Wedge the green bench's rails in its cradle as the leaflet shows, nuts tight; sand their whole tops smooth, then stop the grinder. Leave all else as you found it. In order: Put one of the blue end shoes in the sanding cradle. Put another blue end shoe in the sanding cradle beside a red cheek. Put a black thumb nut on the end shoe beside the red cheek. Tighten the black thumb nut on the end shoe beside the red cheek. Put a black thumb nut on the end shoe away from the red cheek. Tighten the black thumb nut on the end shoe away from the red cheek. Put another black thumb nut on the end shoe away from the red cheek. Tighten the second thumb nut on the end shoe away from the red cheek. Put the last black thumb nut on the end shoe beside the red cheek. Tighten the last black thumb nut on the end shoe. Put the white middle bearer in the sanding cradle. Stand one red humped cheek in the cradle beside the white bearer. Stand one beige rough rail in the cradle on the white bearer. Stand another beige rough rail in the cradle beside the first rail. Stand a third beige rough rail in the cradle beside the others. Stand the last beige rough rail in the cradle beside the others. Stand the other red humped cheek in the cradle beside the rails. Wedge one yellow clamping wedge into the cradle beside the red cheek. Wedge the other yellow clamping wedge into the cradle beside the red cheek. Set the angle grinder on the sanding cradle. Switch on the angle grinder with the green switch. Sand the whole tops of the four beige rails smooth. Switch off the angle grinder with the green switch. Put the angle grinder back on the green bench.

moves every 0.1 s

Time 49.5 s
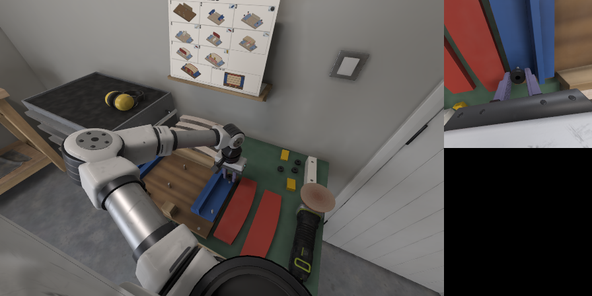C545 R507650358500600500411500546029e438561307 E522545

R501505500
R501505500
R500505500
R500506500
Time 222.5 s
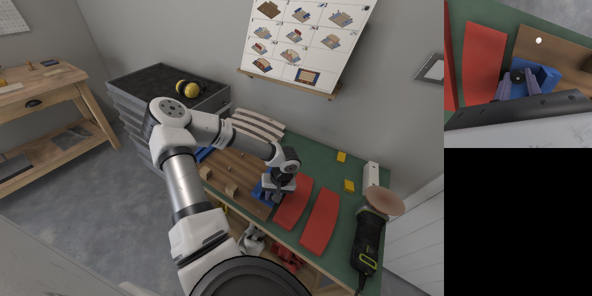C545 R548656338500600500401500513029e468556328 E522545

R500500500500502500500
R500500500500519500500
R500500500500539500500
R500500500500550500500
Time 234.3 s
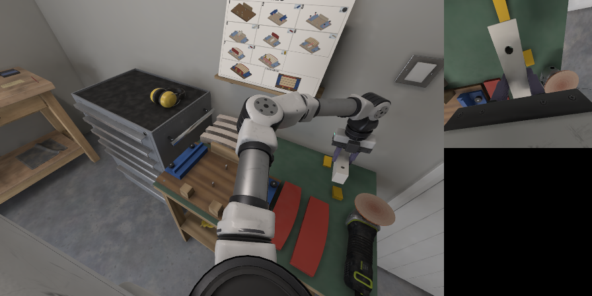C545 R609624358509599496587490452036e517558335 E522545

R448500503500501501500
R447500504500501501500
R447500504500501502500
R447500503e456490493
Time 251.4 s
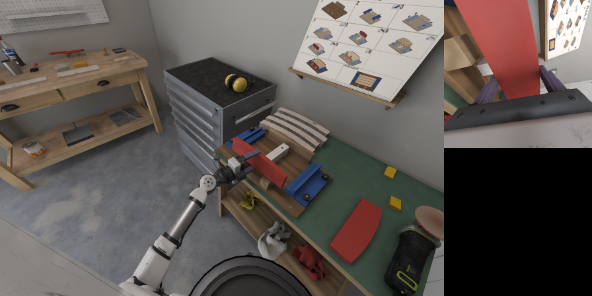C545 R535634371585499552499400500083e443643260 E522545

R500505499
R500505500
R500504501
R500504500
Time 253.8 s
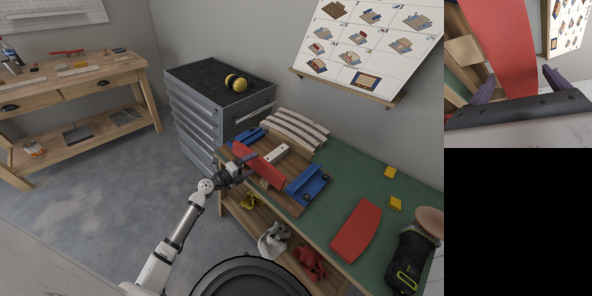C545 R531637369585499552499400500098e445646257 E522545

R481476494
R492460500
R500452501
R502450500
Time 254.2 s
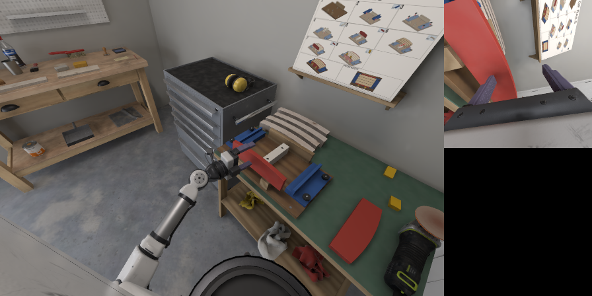C545 R528620368585500552500400500098e437637258 E522545

R503450499500500500500
R503451499
R503451499e477457517
R503451499
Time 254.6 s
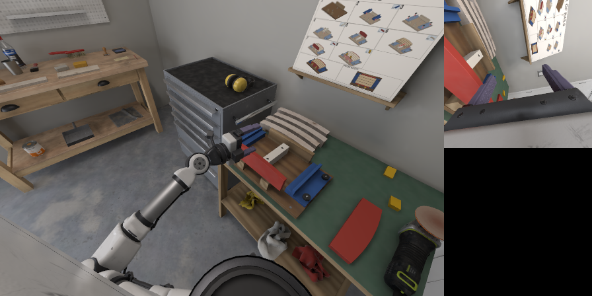C545 R530599368585500552500400500098e426620266 E522545

R503451499
R503451499
R503451499
R503451499
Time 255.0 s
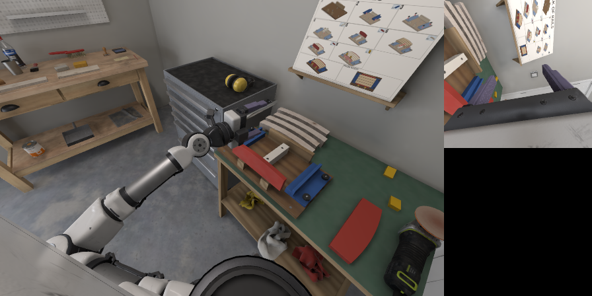C545 R531577367585500552500400500098e420599272 E522545

R505451500
R507457502
R509484507e501476511
R510511510
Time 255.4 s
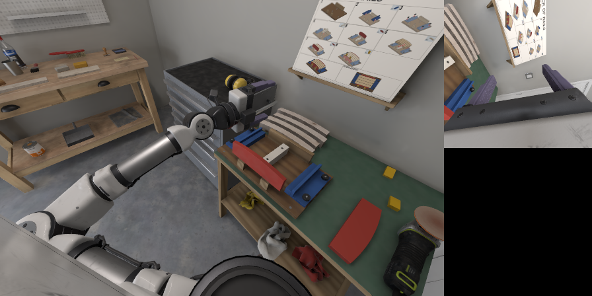C544 R535566369586500552500400500098e419584278 E522545

R506516508
hold
R500501500
R500500500
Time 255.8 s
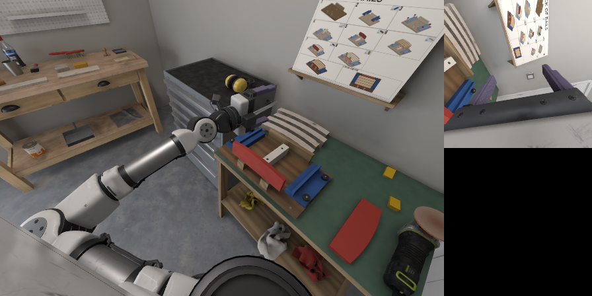C544 R536569370586499552499400500098e420586280 E522545

hold
R502503500499501501500
R507509499497503504500
R514518498493505508500e504489512
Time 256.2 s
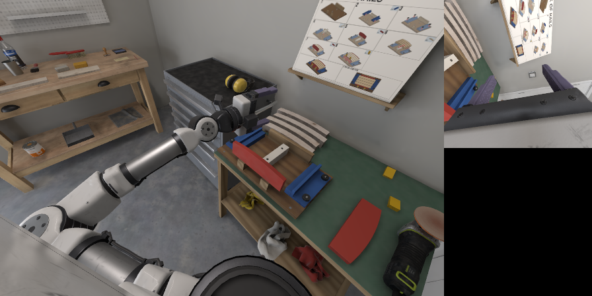C544 R537571370587503550502400502098e420585281 E522545

R520527497490507512500e506486518
R523535495487509516500e509483524
R523542493484509520500e514480529
R519546492482508524500e518476532
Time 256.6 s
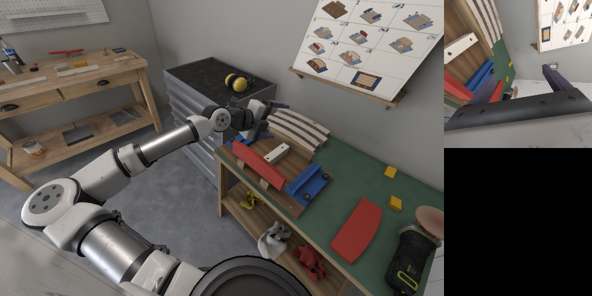C545 R547587368587536534531407521098e424577290 E522545

R513549492482506528500e522473534
R506548493482504531500e527473536
R498542495483501533500e529471534
R490533497486497534500e532471532
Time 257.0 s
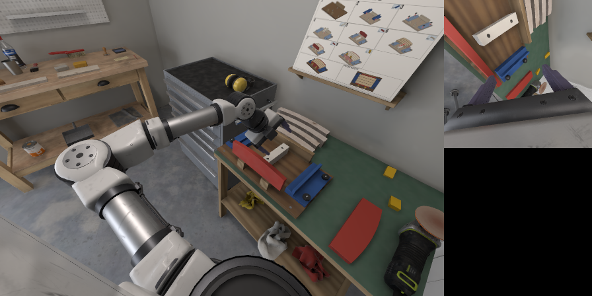C545 R549606365561578515568439540098e435566305 E522545

R485523500490494534500e534472529
R482513503493492533500e535473526
R481504505496490531500e534475522
R482496505499490528500e532478518
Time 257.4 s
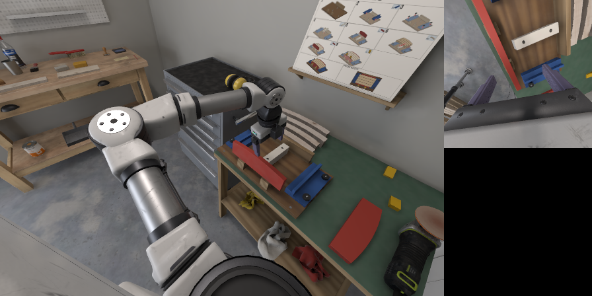C545 R541611366516598512582480554098e450555316 E522545

R484490505501491524500e528481514
R487488505502492519500e523484510
R491489504502493514500e517487506
R495493502502495508500e511493504
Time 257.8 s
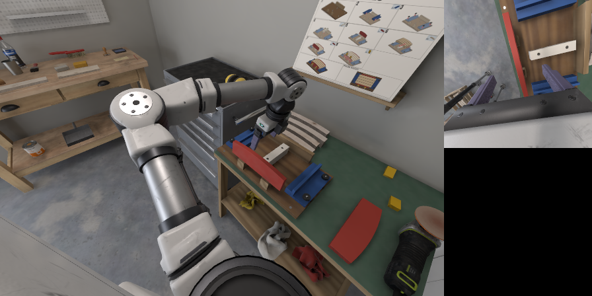C545 R537606368489598515578498563098e460548321 E522545

R498496501501498504500e505498502
hold
hold
hold
R501518499500500500460
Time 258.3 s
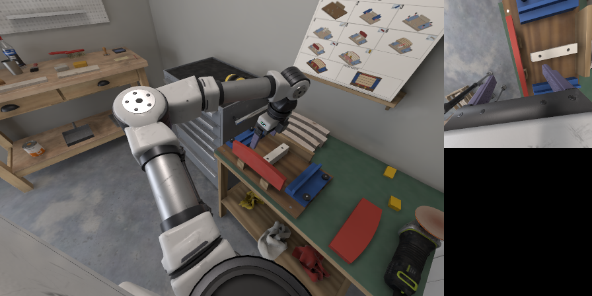C545 R536606368487598516577500563098e461547321 E522545

R501535499500500500460
R501541500500501500460
R500537501
R500523500
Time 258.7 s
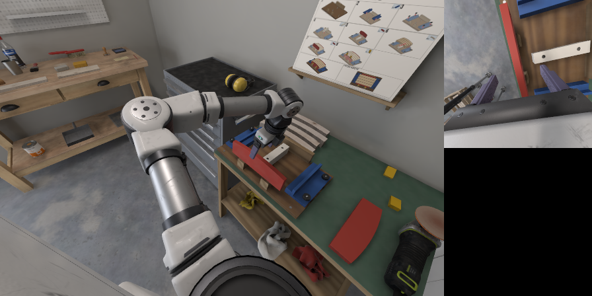C545 R537619368487598516578500563090e461554324 E522545

R500508500500500499460
R500500500501500499468
hold
hold
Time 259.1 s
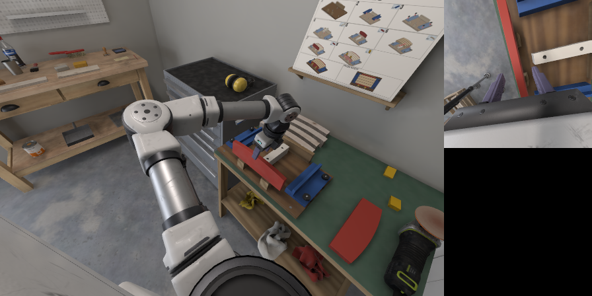C545 R537623368488598517578499563054e461555324 E522545

hold
hold
hold
R498511502499499501500
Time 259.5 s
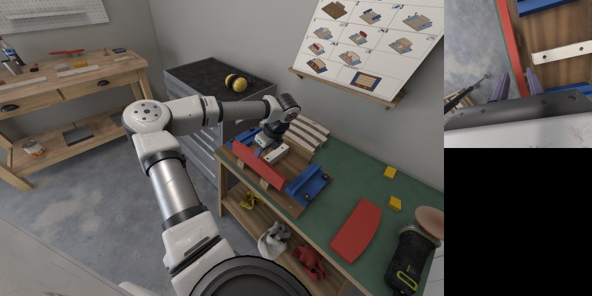C545 R537623368488598517578499563036e461555324 E522545

R496520504
R497521504
R498515502
R499508501
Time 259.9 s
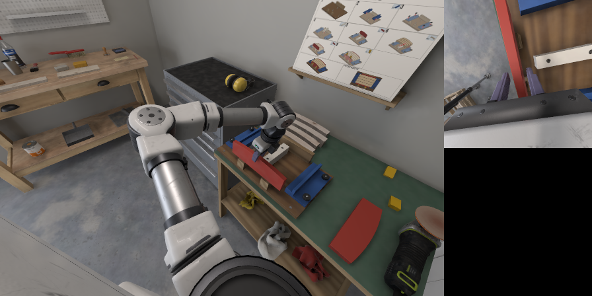C545 R535631370487598516577500564036e461559325 E522545

hold
hold
R500500499500500500464
hold
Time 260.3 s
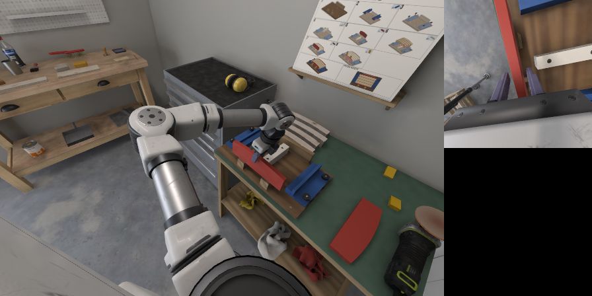C545 R535632370487598516577500564036e461559325 E522545

hold
hold
hold
hold
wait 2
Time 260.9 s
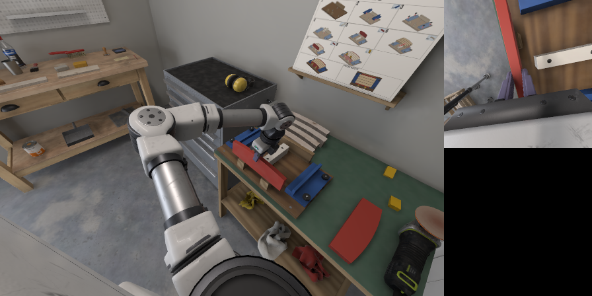C545 R535632370487598516577500564018e461559325 E522545

R502486503
R507473507
R520476516
R532488526
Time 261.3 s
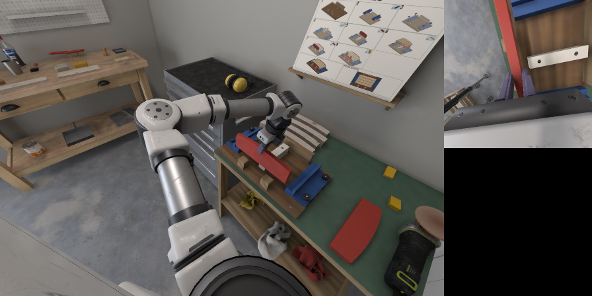C544 R541624375487598515577500564018e465556327 E522545

R539495532
R539496533
R538496532
R538496532
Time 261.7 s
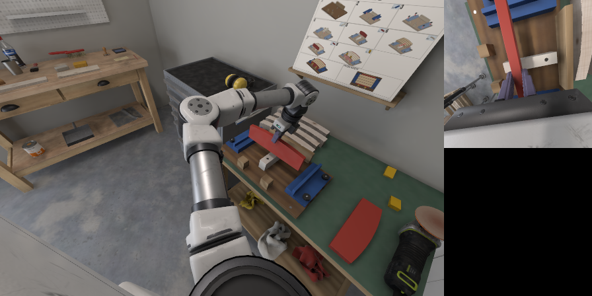C545 R558622389487598515577501564018e485559334 E522545

R539497532
R539497532
R538496532
R537497531
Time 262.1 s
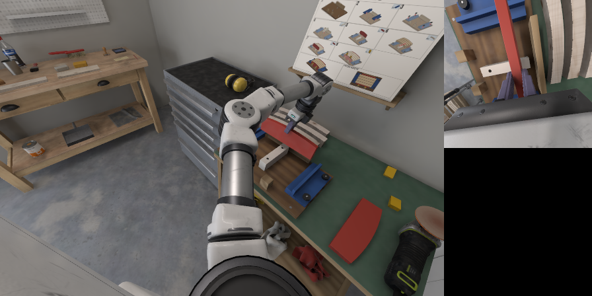C545 R575621402487598515577501564018e508562337 E522545

R528507524
R518515516
R508512508
hold
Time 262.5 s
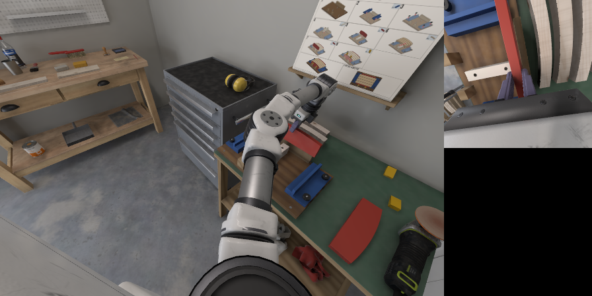C545 R582626407487598515577500564018e525568335 E522545

hold
hold
hold
R500501500
R500503500
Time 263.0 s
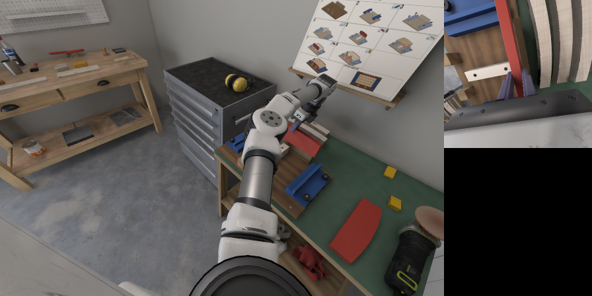C545 R582626408487598515577500564018e524568335 E522545

R500505500
R500505500
R500505500
R500504500
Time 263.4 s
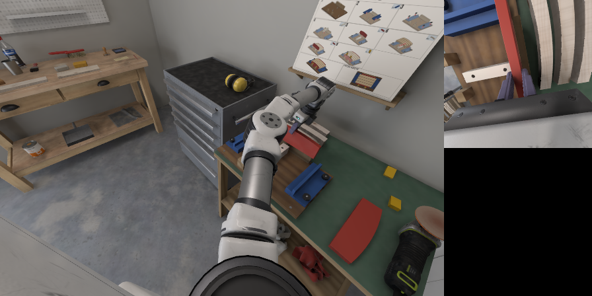C545 R582628408487598515577500564018e525569335 E522545

R500504500
R500504499
R500504499
R499504500
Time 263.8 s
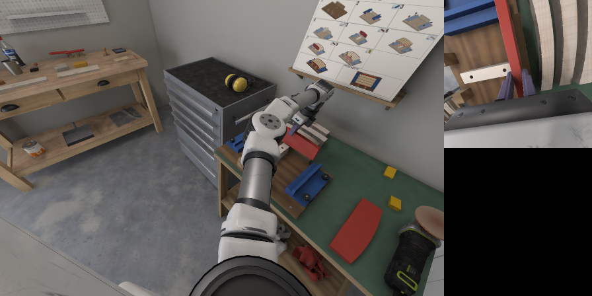C545 R582630408487598515577500564018e524570335 E522545

R500505500
R500505500
R500505500
R500504500
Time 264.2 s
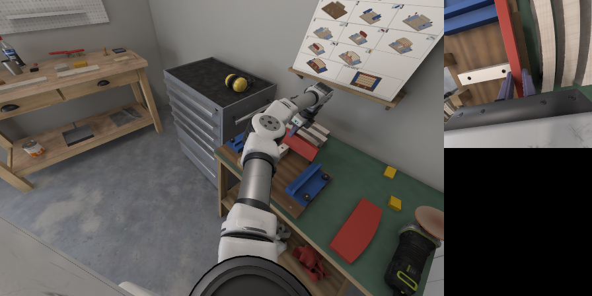C545 R582633408487598515577500564018e524571335 E522545

R500504500
R500504499
R500505499
R500504500
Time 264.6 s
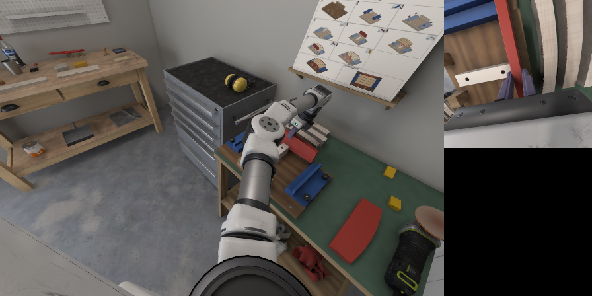C545 R582636408487598515577500564018e524573336 E522545

R500504500
R500504500
R500505500
R500505500
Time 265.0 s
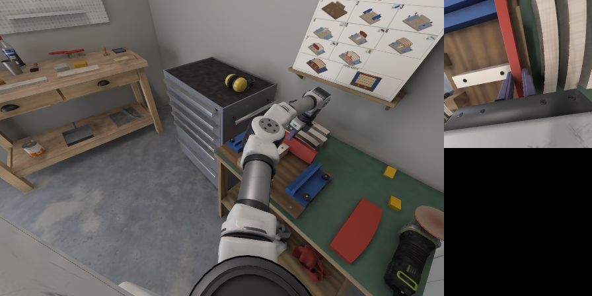C545 R582638408487598515577500564018e524574336 E522545

R500505500
R500504500
R500504499
R500504499
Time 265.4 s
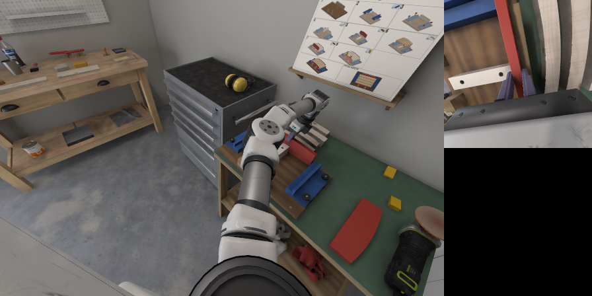C545 R582640408487598515577500564018e524575336 E522545

R500504500
R500504500
R500504500
R500504500
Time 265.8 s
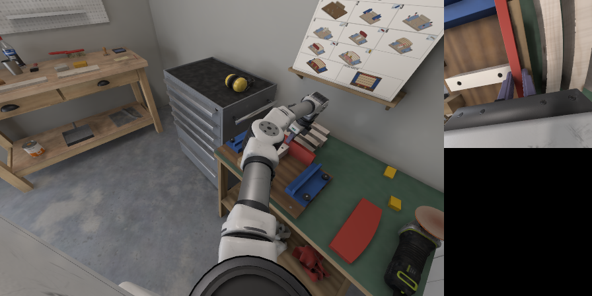C545 R582643408487598515577500564018e525576336 E522545

hold
R500502500
hold
R500500500
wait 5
R500500500500500500516
hold
hold
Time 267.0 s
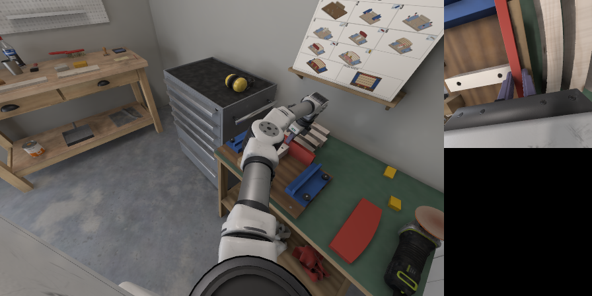C545 R582643408487598516577500564018e525576336 E522545

hold
hold
hold
hold
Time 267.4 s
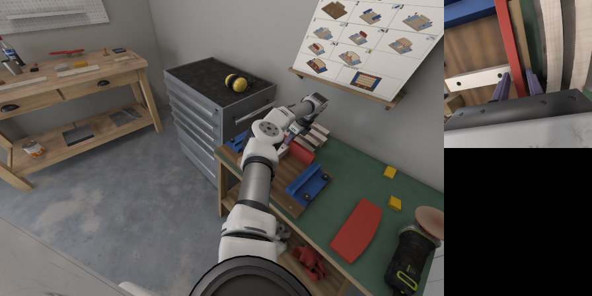C545 R582643408487598516577500564034e525576336 E522545

R502489498
R503474496500500499500
R498464491499500498500
R489465484497500498500
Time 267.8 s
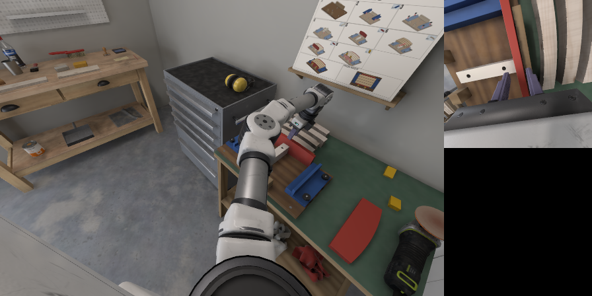C544 R581632405489598515577499564034e521571336 E522545

R478475476497500498500
R470487467497500497500
R465496463496500497500
R465499462495500497500
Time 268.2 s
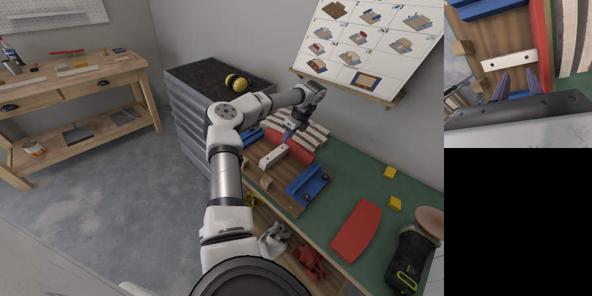C545 R568626391493599510577499563034e499564337 E522545

R465501461496500497500
R466501462496500497500
R475501473
R489500489
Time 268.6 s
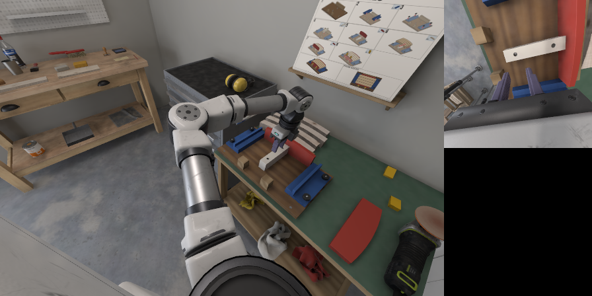C544 R557626379496600507577499563034e479562333 E522545

R499501498
hold
hold
hold
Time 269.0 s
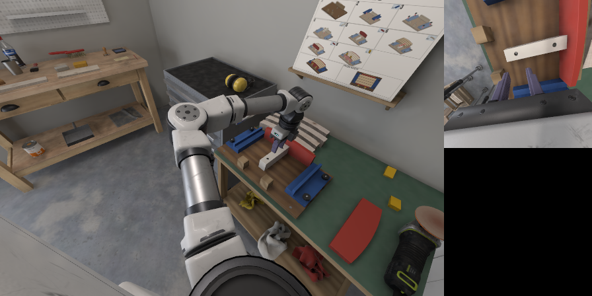C545 R556627378496600506577499563034e478562333 E522545

B502500500
R500500500 B510502500
B525504500
B540507500
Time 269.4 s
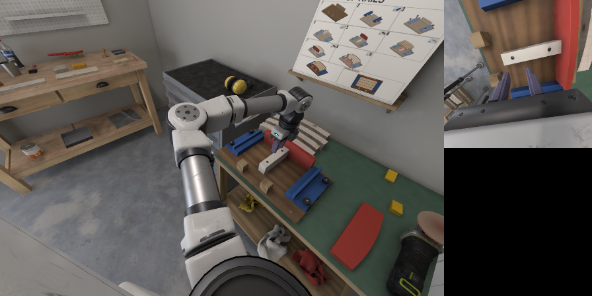C544 R556626378496600506577499563034e478562332 E522545

B550509500
B555510500
B556510500
B551509500
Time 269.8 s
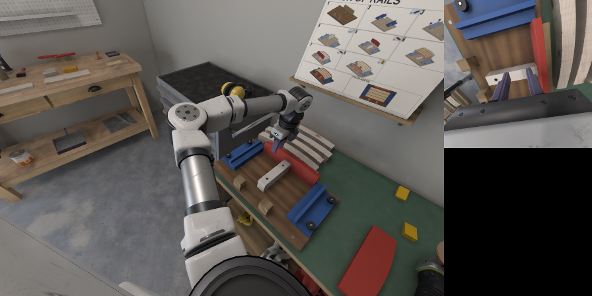C545 R556627378496600506577499563034e477562330 E522545

B542507500
B528505500
R500498498500500500500 B513502500
hold
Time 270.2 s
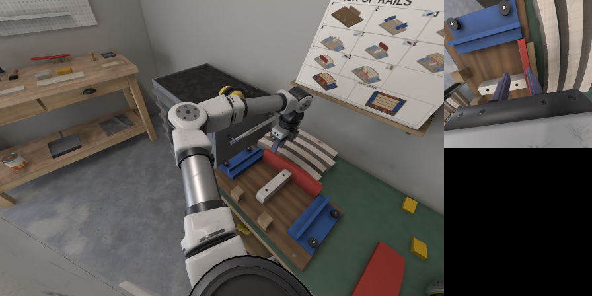C545 R556627378496600505577500563034e478562333 E522545

hold
hold
hold
hold
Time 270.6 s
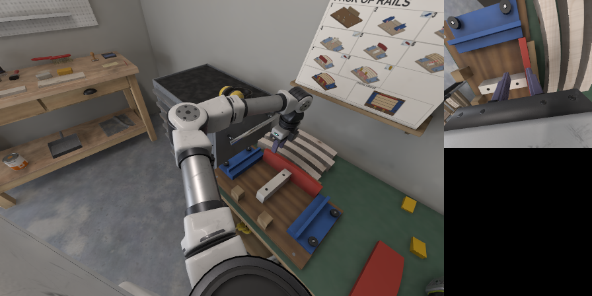C545 R556627378496600506577500563034e478562333 E522545

hold
R503486502500500500520
R508474506
R522479515499500499500
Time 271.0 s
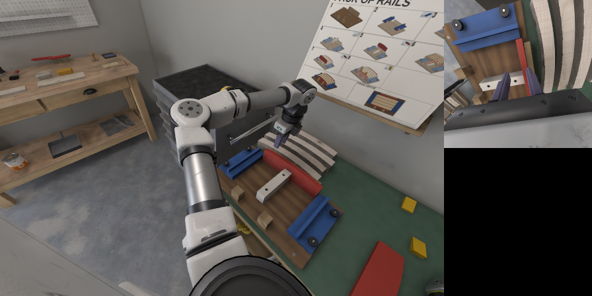C544 R559620380496600506577499564034e480560333 E522545

R535493523
R542505527498500499500
R540512527498500499500
R532525522499500498500
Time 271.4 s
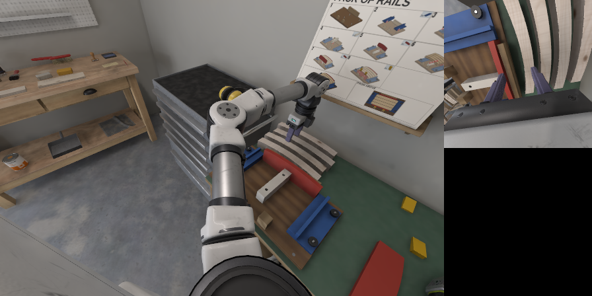C545 R576622391498600502577500564054e501563337 E522545

R524537516500500498500
R514546509499500499500
R506550504499500499500
R501546501
